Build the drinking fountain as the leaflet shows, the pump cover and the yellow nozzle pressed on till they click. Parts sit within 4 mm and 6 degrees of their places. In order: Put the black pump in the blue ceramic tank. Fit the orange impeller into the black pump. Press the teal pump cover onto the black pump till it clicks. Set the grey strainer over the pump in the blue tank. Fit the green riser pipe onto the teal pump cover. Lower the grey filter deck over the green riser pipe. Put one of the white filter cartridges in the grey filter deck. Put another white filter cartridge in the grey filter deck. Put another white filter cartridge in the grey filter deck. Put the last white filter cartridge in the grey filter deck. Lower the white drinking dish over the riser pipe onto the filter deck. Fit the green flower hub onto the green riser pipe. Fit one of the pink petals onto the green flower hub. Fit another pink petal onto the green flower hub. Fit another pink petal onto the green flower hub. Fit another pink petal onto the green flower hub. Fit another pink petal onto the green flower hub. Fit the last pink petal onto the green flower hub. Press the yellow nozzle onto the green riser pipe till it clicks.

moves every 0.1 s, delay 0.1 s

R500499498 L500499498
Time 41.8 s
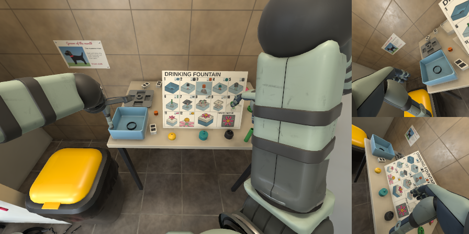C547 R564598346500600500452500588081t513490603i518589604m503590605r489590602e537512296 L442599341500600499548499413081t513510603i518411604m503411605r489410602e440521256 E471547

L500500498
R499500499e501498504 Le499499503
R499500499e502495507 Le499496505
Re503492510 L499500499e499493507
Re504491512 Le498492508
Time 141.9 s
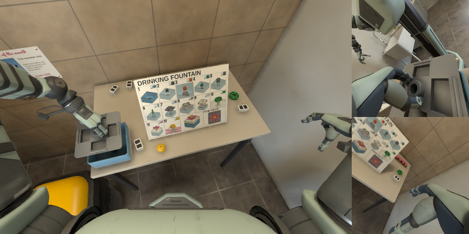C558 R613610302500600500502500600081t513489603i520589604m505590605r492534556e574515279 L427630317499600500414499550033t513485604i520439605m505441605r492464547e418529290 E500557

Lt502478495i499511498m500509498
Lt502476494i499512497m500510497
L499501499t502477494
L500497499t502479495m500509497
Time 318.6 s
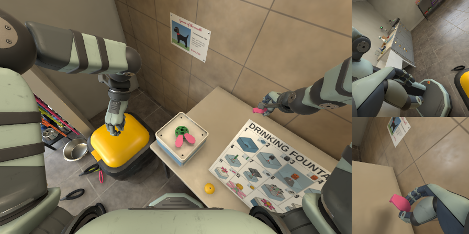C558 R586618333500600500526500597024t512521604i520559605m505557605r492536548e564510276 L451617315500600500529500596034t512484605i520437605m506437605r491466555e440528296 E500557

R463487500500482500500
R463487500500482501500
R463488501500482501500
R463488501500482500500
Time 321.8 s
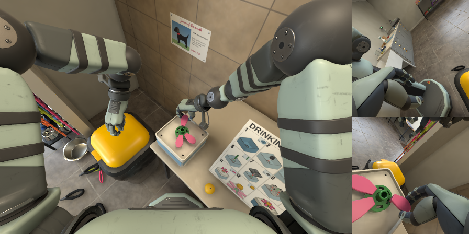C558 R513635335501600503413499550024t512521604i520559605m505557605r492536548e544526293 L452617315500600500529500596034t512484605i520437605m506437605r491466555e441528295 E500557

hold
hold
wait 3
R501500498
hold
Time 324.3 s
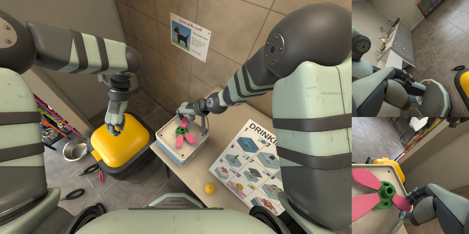C558 R513639335501600506413498549024t512521604i520559605m505557605r492536548e544529295 L452617315500600500529500596034t512484605i520437605m506437605r491466555e441528295 E500557

R501502500497500501500
hold
R500500498499500500500
R500500498498500500500
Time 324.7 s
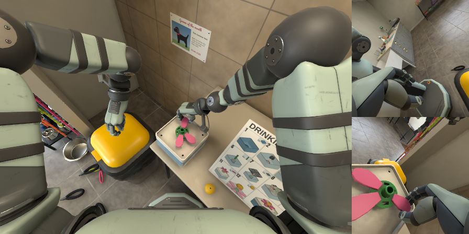C558 R513640335500600503413499549024t512521604i520559605m505557605r492536548e545530296 L452617315500600500529500596034t512484605i520437605m506437605r491466555e441528295 E500557

hold
R500500500499500501500
R500500500498500501500
hold
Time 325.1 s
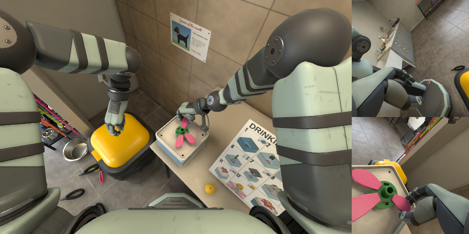C558 R513640335500600500413500549024t512521604i520559605m505557605r492536548e545531296 L452617315500600500529500596034t512484605i520437605m506437605r491466555e441528295 E500557

R500499499499500500500
R500499499499500500500
R500500499498500501500
hold
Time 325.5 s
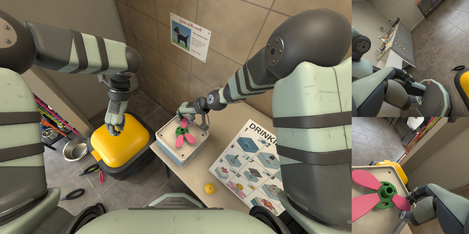C558 R513640335499600498413500549024t512521604i520559605m505557605r492536548e546531297 L452617315500600500529500596034t512484605i520437605m506437605r491466555e441528295 E500557

hold
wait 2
Rt500504500i500498500m500499500
Rt499500500i500499500m500499500
Rt500499500i500501500m500501500
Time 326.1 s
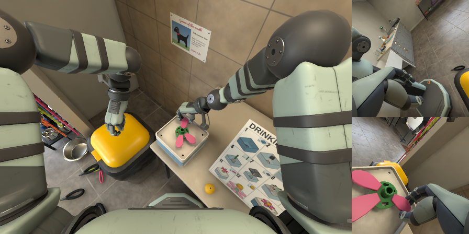C558 R513641335499600497413500549025t512521605i520559605m505557605r492536548e546532297 L452617315500600500529500596034t512484605i520437605m506437605r491466555e441528295 E500557

hold
Rt500499500i500502500m500502500
hold
Rt500497500i500503500m500503500
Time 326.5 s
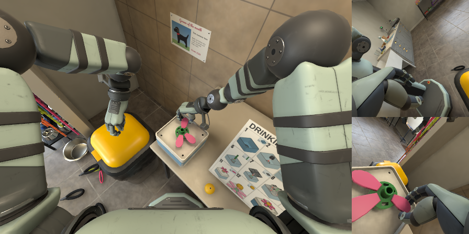C558 R513641335499600497413500549028t512519605i520560605m505558605r492536548e546532297 L452617315500600500529500596034t512484605i520437605m506437605r491466555e441528295 E500557

Rm500503500r500499502
Ri500501500m500503500r500499504
Rr500498505
R500493499r500499505
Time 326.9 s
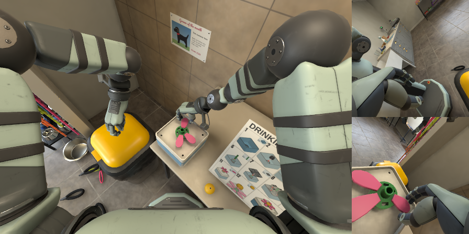C558 R513641335499600497413500549033t512517605i520563605m506562605r492535549e546532297 L452617315500600500529500596034t512484605i520437605m506437605r491466555e441528295 E500557

R500482499r500499504
R501469499501500499500
R502457499502500499500
R507453498502504499500
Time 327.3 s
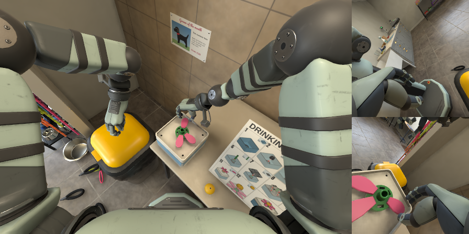C558 R513633335499600497413500549034t512516605i520562605m506562605r492533555e546526293 L452617315500600500529500596034t512484605i520437605m506437605r491466555e441527295 E500557

R516454498501509499500e503470470
R526465499501513500500
R532483499501516500500
R535497500500518500500
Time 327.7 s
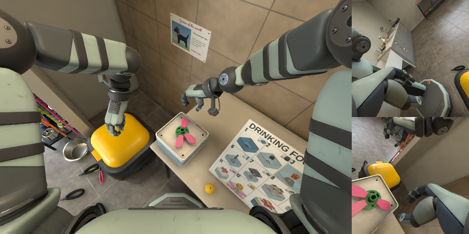C558 R520615336500600500420500560034t512516605i520562605m506562605r492533555e548513280 L452618315500600500529500596034t512484605i520437605m506437605r491466555e441528296 E500557

R536502500500519500500
R536504500500519500500
R536504499500519500500
R535504499500518499500
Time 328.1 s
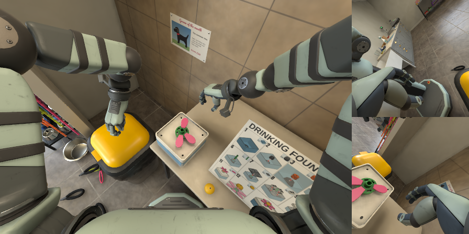C558 R535615335500600500440500580034t512516605i520562605m506562605r492533555e553510277 L451618315500600500529500596034t512484605i520437605m506437605r491466555e441528296 E500557

R535504499500518499500
R535503499500519500500
R535503499500519500500
R535504500500519500500
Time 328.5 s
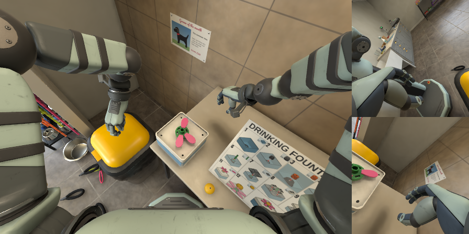C558 R551617335500600500465500594034t512516605i520562605m506562605r492533555e557510276 L451618315500600500529500596034t512484605i520437605m506437605r491466555e441528296 E500557

R535504499500518500500
R535504499500518500500
R535504499500519499500
R535504499500519499500
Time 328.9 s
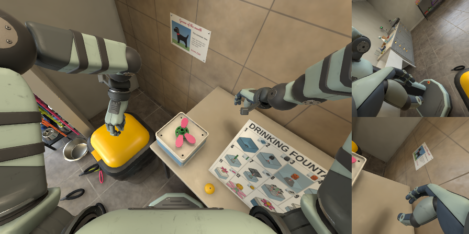C558 R567619335499600500493500600034t512516605i520562605m506562605r492533555e560510276 L451618315500600500529500596034t512484605i520437605m506437605r491466555e440528296 E500557

R535503499500519500500
R535503500500519500500
R535504500500518500500
R534504499500518500500
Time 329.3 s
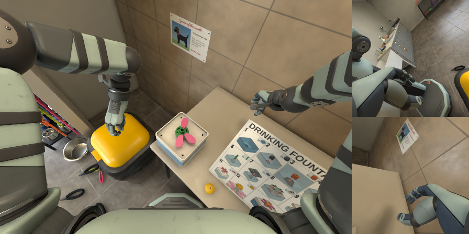C558 R583620335500600500522500598034t512516605i520562605m506562605r492533555e562512278 L451618315500600500529500596034t512484605i520437605m506437605r491466555e440528296 E500557

R535503499500519499500
R534504498500519499500
R533504497500518500500
R532503494500518500500
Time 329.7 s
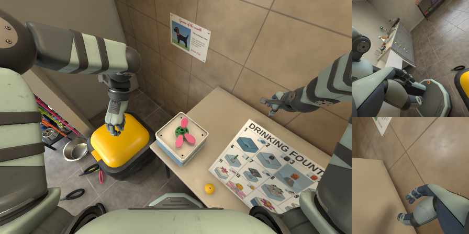C558 R598622335500600500549500587034t512516605i520562605m506562605r492533555e565515281 L451618315500600500529500596034t512484605i520437605m506437605r491466555e440528296 E500557

R531503489500519500500
R528504484500519500500
R526504480500519499500
R524503477500519499500
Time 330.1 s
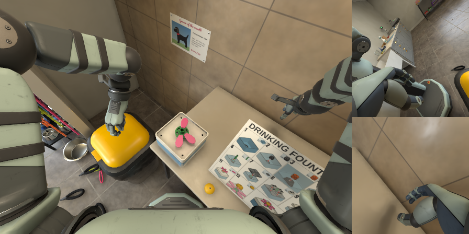C558 R612624330499600500571501570034t512516605i520562605m506562605r492533555e568517283 L451618315500600500529500596034t512484605i520437605m506437605r491466555e440528296 E500557

R523503474500518500500
R523504473500518500500
R523504473500519500500
R522504472500519500500
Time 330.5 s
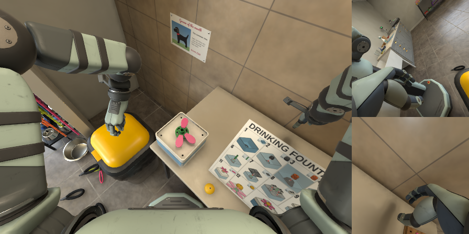C558 R623626319500600500588500547034t512516605i520562605m506562605r492533555e571518284 L451618315500600500529500596034t512484605i520437605m506437605r491466555e440528296 E500557

R522504472500518500500
R523503472500518500500
R523503473500519500500
R522504473500519500500
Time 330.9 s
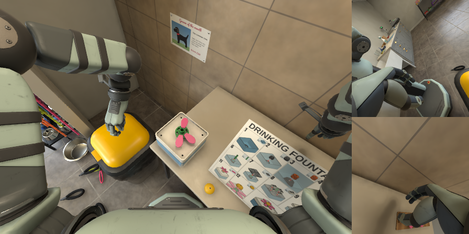C558 R633628307500600500598500520034t512516605i520562605m506562605r492533555e575520284 L451618315500600500529500596034t512484605i520437605m506437605r491466555e440528296 E500557

R522503473500518499500
R523503473500518499500
R523504473500519500500
R522503473500519500500
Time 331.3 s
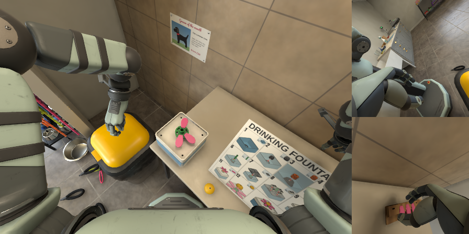C558 R643630295500600500600500491034t512516605i520562605m506562605r492533555e582523283 L451618315500600500529500596034t512484605i520437605m506437605r491466555e440528296 E500557

R522503472500519500500
R522504472499519500500
R522504473499518500500
R523503473500518500500
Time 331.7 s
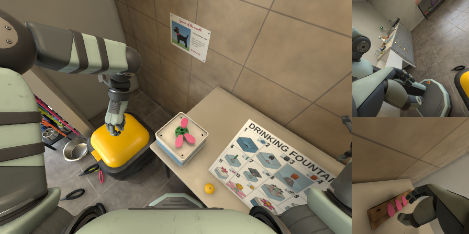C558 R653632284500600500593500463034t512516605i520562605m506562605r492533555e589527282 L451618315500600500529500596034t512484605i520437605m506437605r491466555e440528296 E500557

R522503473501519500500
R522504472500519500500
R522506472500518500500
R521515474500517500500
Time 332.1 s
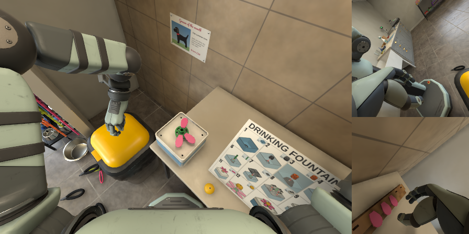C558 R663634272499600500578501438034t512516605i520562605m506562605r492533555e598532279 L451618315500600500529500596034t512484605i520437605m506437605r491466555e440528296 E500557

R519530478500516500500
R514541483500512499500
R507544490500506499500
R501539496500502500500
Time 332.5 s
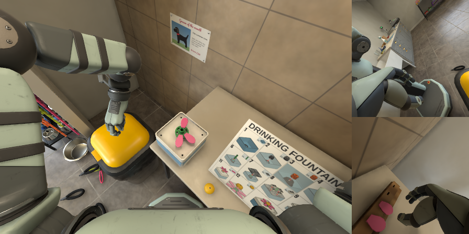C558 R671646262500600500562500421034t512516605i520562605m506562605r492533555e608545277 L451618315500600500529500596034t512484605i520437605m506437605r491466555e440528296 E500557

R498529498
R498517499
R498507499
hold
